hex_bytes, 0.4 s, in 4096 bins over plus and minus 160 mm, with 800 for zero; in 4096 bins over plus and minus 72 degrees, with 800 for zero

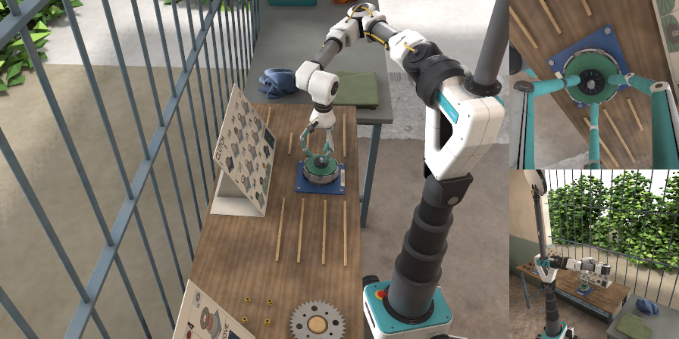R 175 1145 1284, 0 100 0, -42 0 91, 53, tips 0 -33 199, 29 16 199, -29 17 199. Base. Camera 1257, -4 68 73, 100 5 0

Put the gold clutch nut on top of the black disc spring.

7B7B0D80580D80A90ABCC8008108037DE7E58028197EA807800800800
